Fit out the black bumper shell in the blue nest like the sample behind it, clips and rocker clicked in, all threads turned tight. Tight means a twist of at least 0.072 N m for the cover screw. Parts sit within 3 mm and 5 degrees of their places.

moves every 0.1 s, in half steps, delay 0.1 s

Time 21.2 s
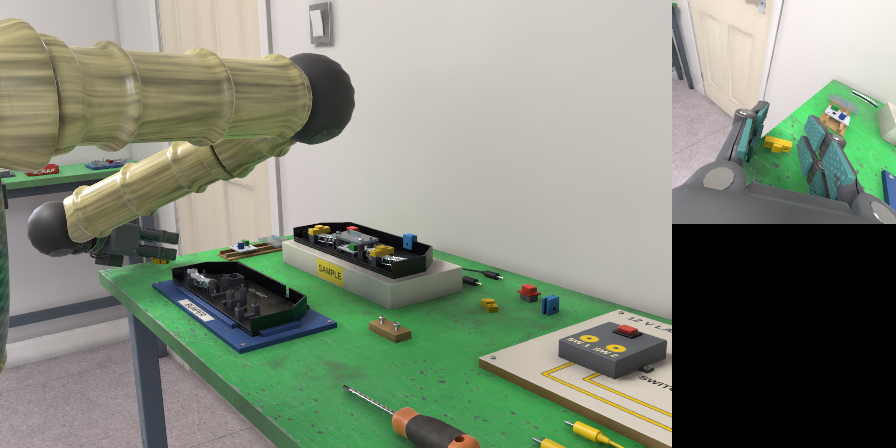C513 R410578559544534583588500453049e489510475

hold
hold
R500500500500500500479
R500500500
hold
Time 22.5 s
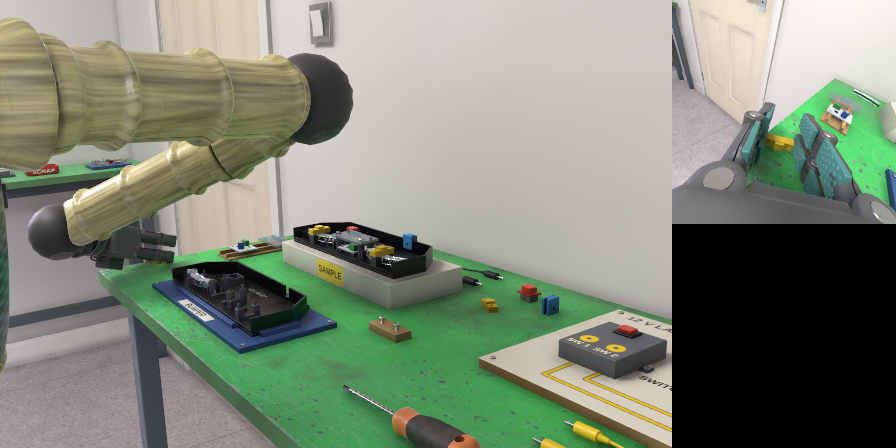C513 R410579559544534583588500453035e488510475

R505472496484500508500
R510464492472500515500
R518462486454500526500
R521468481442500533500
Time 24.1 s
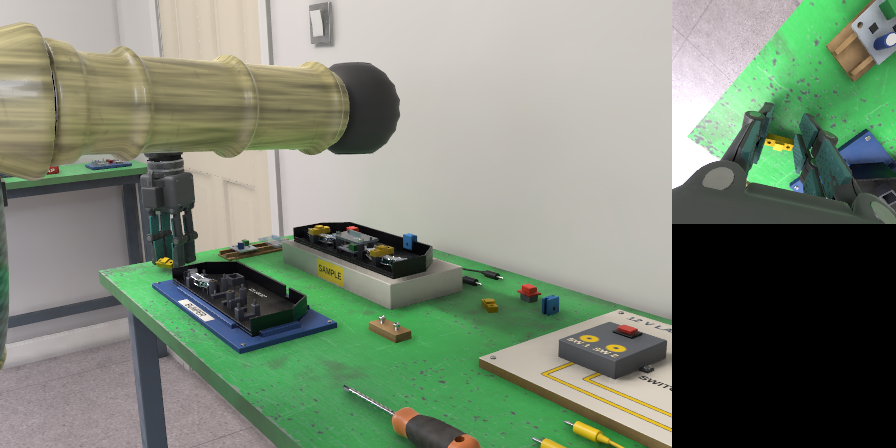C513 R420580549500600500588500453035e502513461

hold
hold
hold
R500506500
R500510500
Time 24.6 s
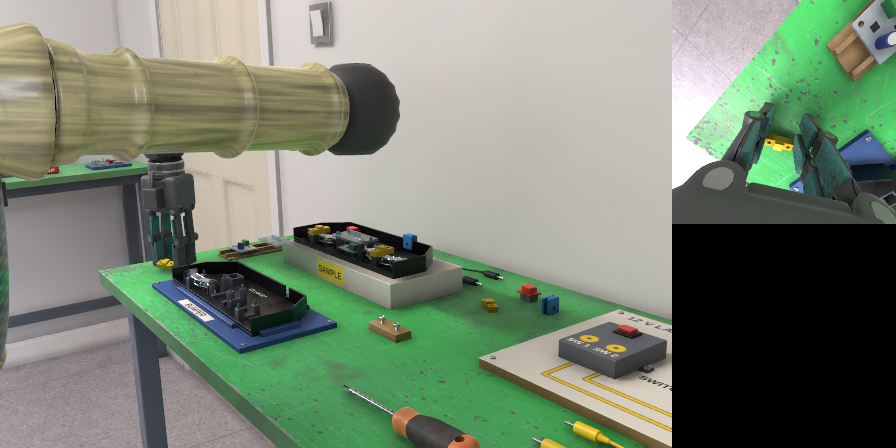C513 R420580549500600500588500453035e502513461

R500508500
R500504500
hold
R497502499500500500510
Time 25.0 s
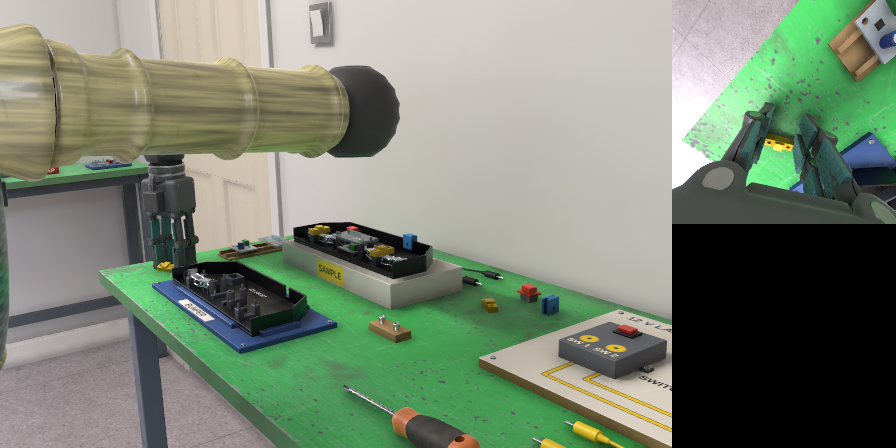C513 R421582549500600500588500453035e502514461

hold
R500500500
hold
hold
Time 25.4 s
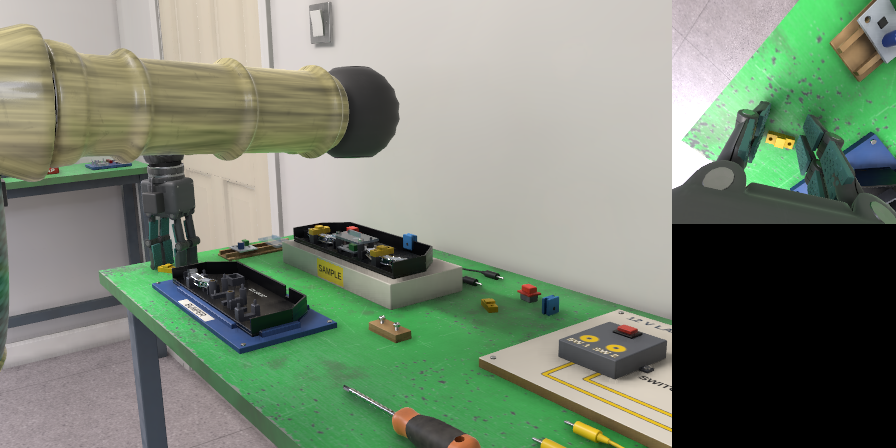C513 R420582549500600500588500453045e502514461

hold
R500492500
R499482498500496500500
R497470499500482500500
R497460497499466498500
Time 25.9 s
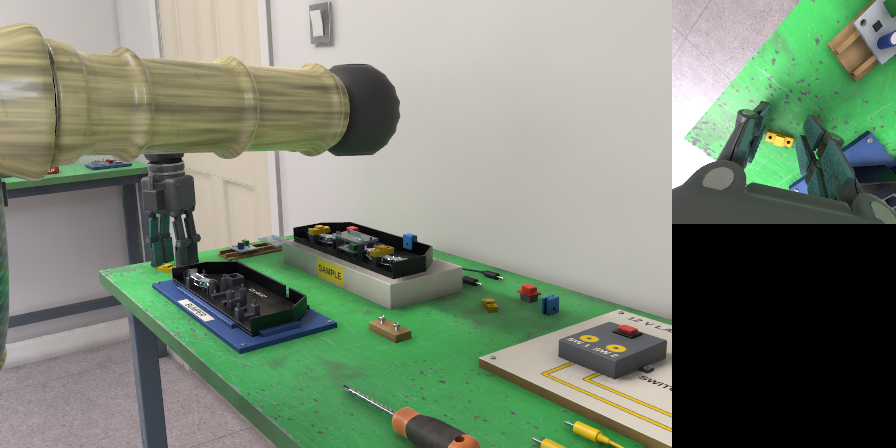C513 R420580548500600500589500454045e502513461

R498456494499446498500
R497458493500430500493e505480496
R497466493500422500500
R495478493500418500500
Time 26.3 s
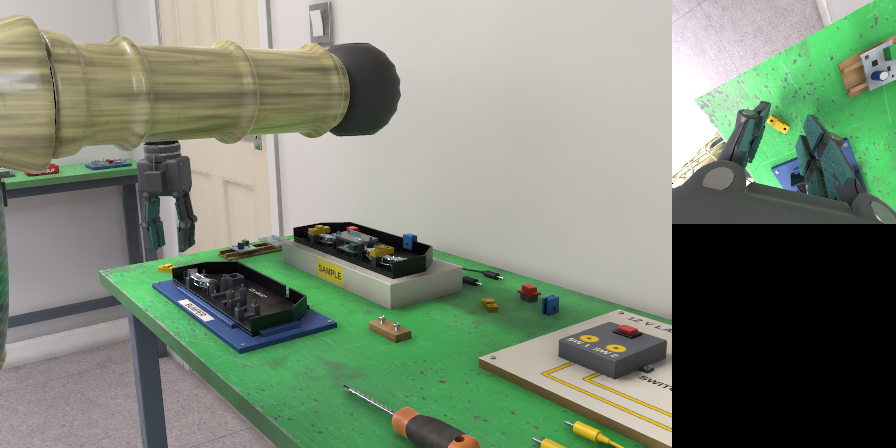C513 R420572547500600500599500490042e503507461

R495488493500418500500
R495496491500418500500e503498497
R497502493500420500500e503502497
R497506493500424500500
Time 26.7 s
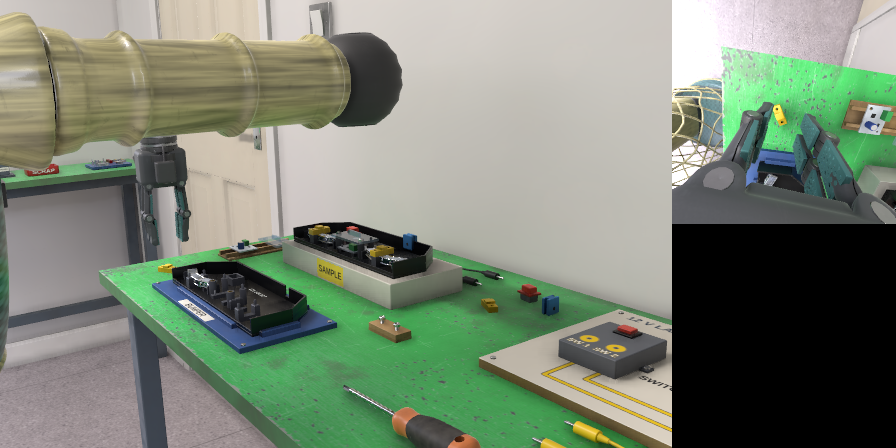C513 R419569546500600500587500549038e503504460

R498508494500436500500
R496510495500450500500
R499510496500468500500
R499508498500482500500
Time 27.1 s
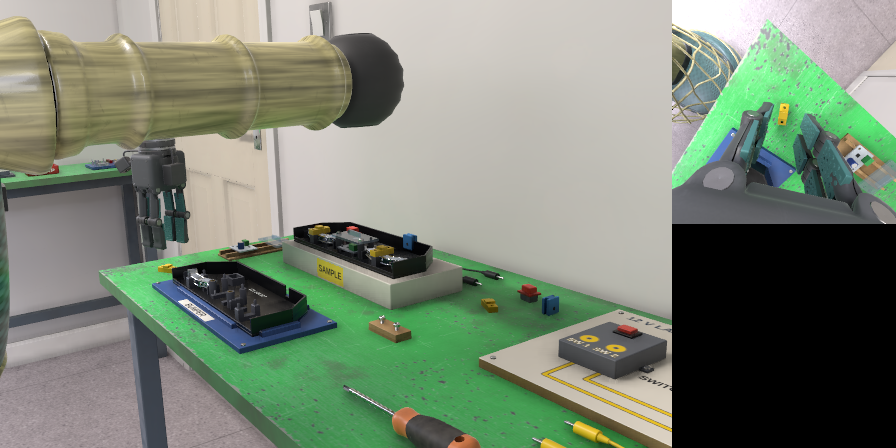C513 R418570544500600500554500584038e504504460

R500504500500492500500
R500502500
R500502500e503510501
R500504500
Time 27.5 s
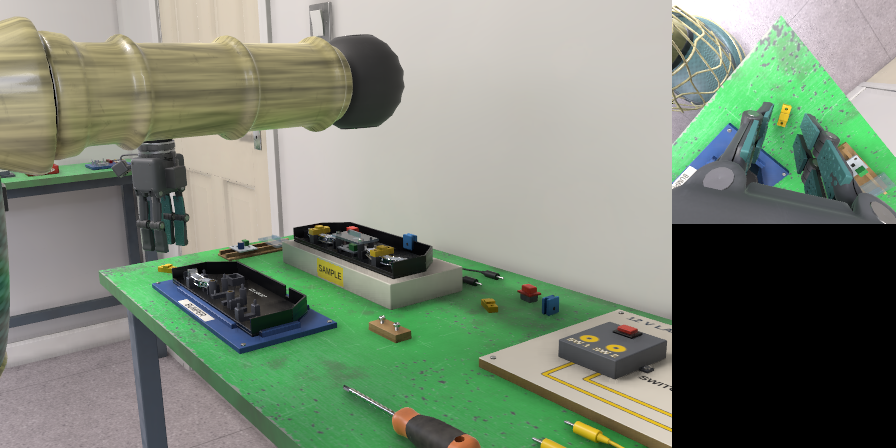C513 R418571544500600500547500588038e504505460

R500504500
hold
hold
hold
